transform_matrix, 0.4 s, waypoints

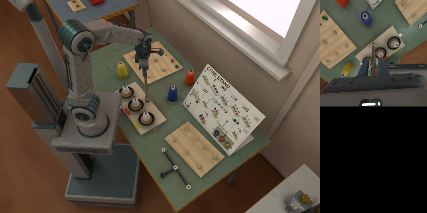R 309 259 278, -1 0 -100, 6 -100 0, 28. Base. Camera 444 -636 1236, -4 58 -82, 100 6 0
matrix: 0.998 0.062 -0.007 0.309 0.062 -0.998 0.003 0.259 -0.007 -0.004 -1.000 0.278; gripper: 0.028
base: 0.000 0.000 0.000

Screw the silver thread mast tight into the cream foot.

matrix: 0.998 0.062 -0.007 0.309 0.062 -0.998 0.003 0.259 -0.007 -0.003 -1.000 0.278; gripper: 0.004
